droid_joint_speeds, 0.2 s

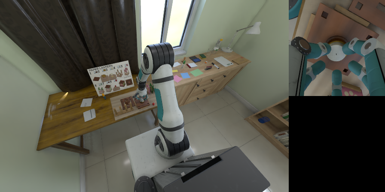R joints 3 36 113 1 31 22, 539 -25 836, -1 1 -100, 89 -45 -1, 40, tips 0 -29 146, 27 -9 146, 17 23 146, -16 22 146, -27 -9 146. Torso joints 683. Base. Head -22 53. Camera 12 159 1621, 55 -22 -80, -37 -93 0

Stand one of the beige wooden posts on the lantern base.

[-0.06, -0.58, 0.10, -0.02, 0.47, 0.36, 0.73, 0.000, -0.007, 0.005, 0.002, 0.000, 0.005, 0.000, 0.000, 0.000, -0.003, 0.005, 0.000, 0.000, 0.000, 0.000, 0.000, 0.000, 0.000, 0.00, 0.00, 0.00]
